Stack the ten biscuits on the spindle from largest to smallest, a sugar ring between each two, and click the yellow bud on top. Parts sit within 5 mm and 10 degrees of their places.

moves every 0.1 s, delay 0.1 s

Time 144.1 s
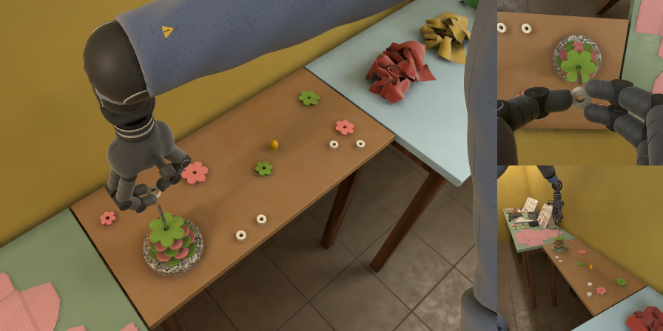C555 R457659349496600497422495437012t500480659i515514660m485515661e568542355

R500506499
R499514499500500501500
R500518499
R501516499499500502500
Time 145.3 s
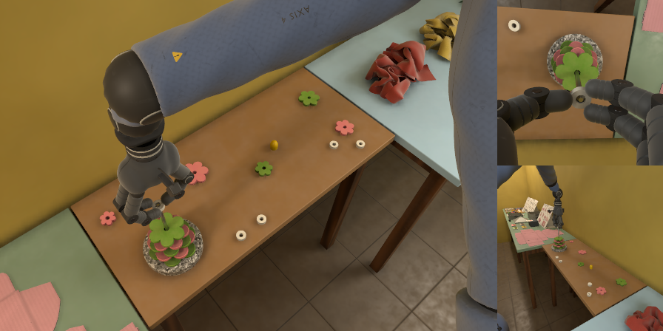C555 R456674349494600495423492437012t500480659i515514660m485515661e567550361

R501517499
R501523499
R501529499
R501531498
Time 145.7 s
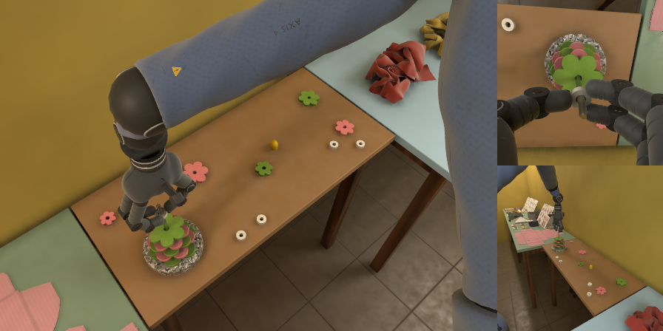C555 R456684349494600495422492437012t500480659i515514660m485515661e563555364

R501527498
R501520499i500494496m500493496e492510506
R501514499t500504499i500495497m500494497
R501509499m500494496
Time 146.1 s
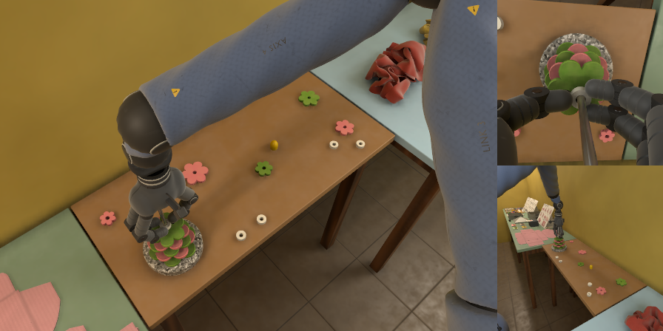C555 R456694349494600496422493437012t500480659i515514660m485515661e560559367

hold
R501499499
hold
hold
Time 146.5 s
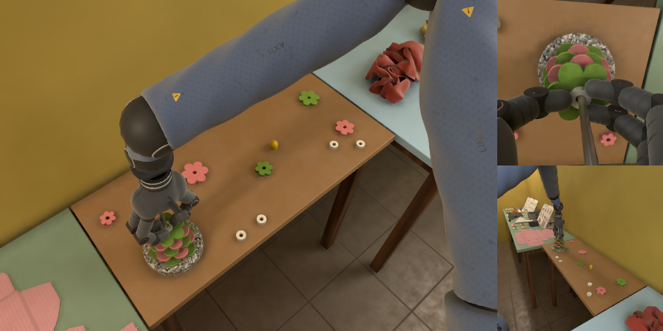C555 R456696349494600496423492437012t500480659i515514660m485515661e560560367

hold
hold
hold
R500498498
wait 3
R501499499t500502499i500498498m500497498
R501500499t500501500i500499500m500499500
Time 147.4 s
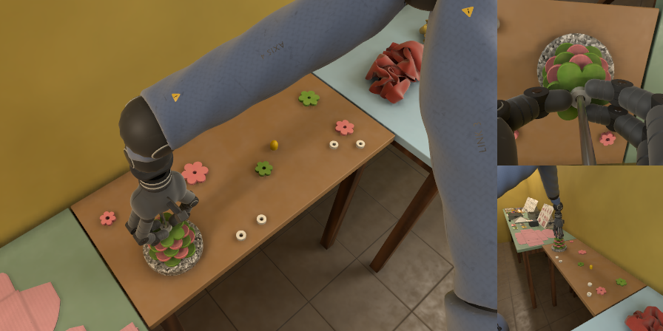C555 R456695348494600496423492437012t500480659i515514660m485515661e560560367

Rt500498500i500502500m500502500
Rt500497500i500503500m500503500
R501498499t500495500i500504500m500504500
R501496499t500492501i500510500m500509500
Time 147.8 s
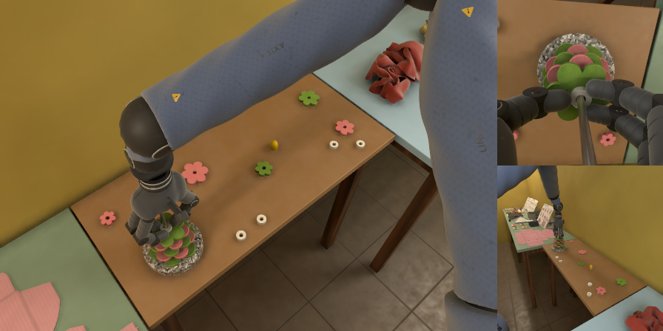C555 R456696349494600496423492437016t500478659i515516660m485517661e559560367

R501490499t500494500i500508500
R501481498t500498500m500505500
R501469498t500502499i500502500m500501499
R501460499
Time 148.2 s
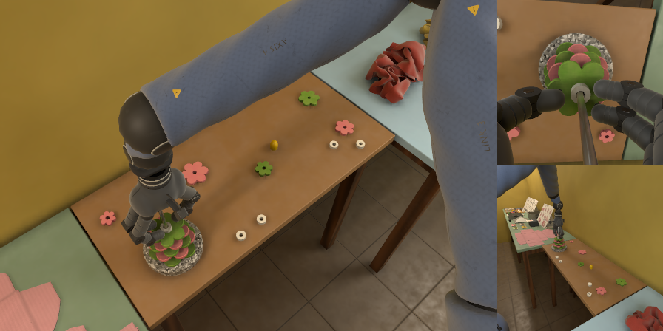C555 R456690348494600495423492437030t500472659i515524660m485525661e563557366

R500455499
R500454499
R500457499
R501461499
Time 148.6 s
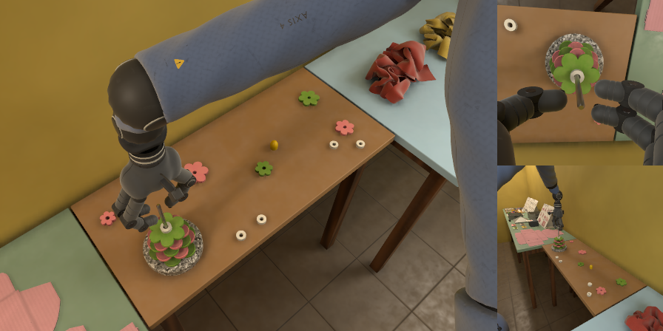C555 R456672348493600496423492437027t500474658i515524660m485524660e568549360

R500470499
R500480499
R501490499
R501496499
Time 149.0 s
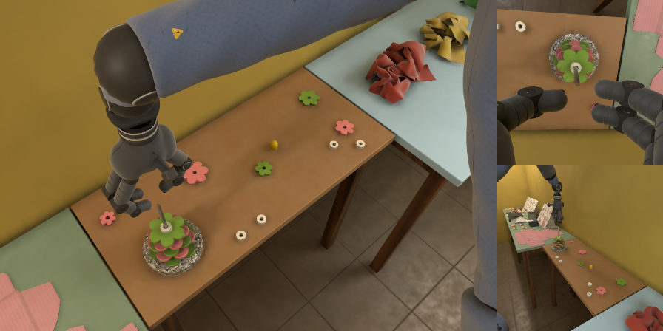C555 R456661348493600495423492437027t500475658i515524660m485524660e570545357

hold
hold
Rt500499501m500501501
Rt500492508i500508507m500508507
Rt500475518i500528518m500528518
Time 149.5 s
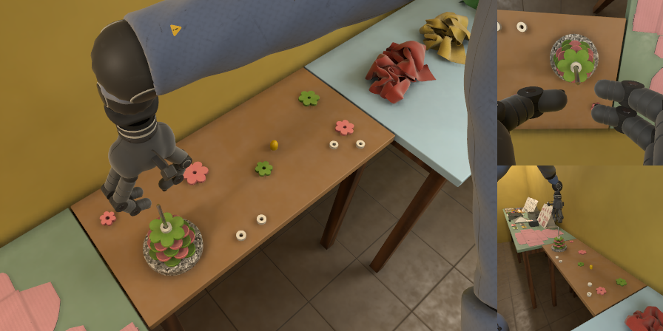C555 R456660349494600495423492437030t500473660i515525661m485525662e570545357

Rt500449519i500551519m500551519
Rt500444511i500557511m500557511
Rt500459501i500540501m500540501
Rt500479497i500520497m500520497
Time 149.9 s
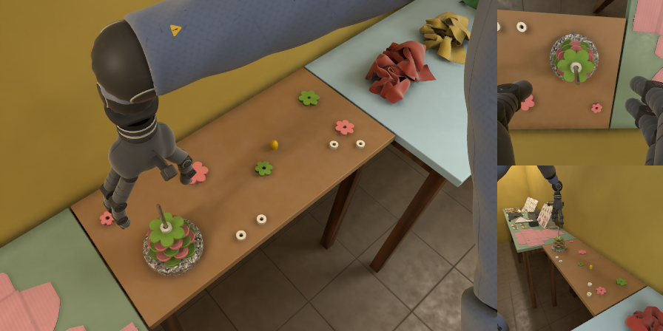C555 R456660349494600495423492437147t500415679i515585680m485584680e570545357

hold
hold
R501489499t500504500i500497500m500496500
R501481501t500512500i500489500m500489500
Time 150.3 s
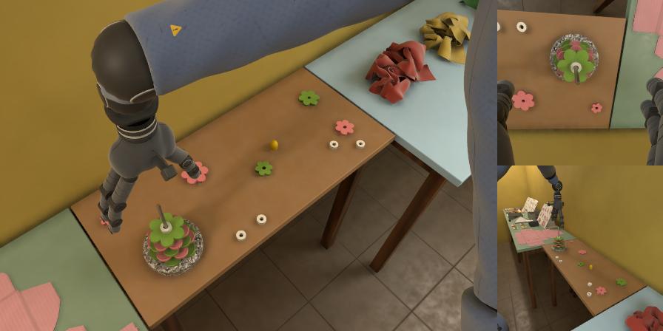C555 R456659349494600495423492437152t500409677i515589678m485589678e570544357

R502479511i500489500m500489500
R504486523500499499500t500510499i500490499m500490499e501495495
R505505531501498499500t500507499i500490499m500490499
R504523534501498499500t500506500i500489500m500489500
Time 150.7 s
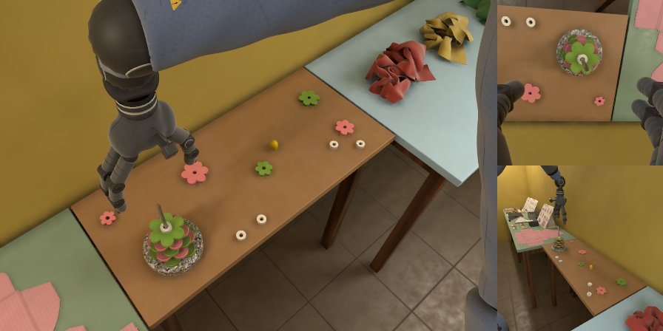C555 R457655357494600496424493436130t500423677i515575678m485575678e571542355

R504534535501498499500t500506500i500488500m500488500
R504536533502498499500t500507500i500488500m500488500
R505536531502498499500t500507500i500488500m500488500
R505536530502498499500t500507500i500488500m500488500
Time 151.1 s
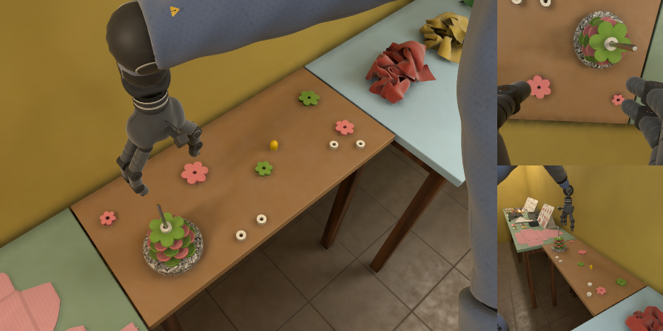C555 R459671373497600496426495433107t500431677i515561678m485560678e568549361

R505536530502498499500t500508500i500488500m500488500
R505537530502498499500t500509500i500488500m500488500
R504536530502498500500t500509500i500495500m500495500
R504536530502498500500t500510500i500495500m500495500e485519511
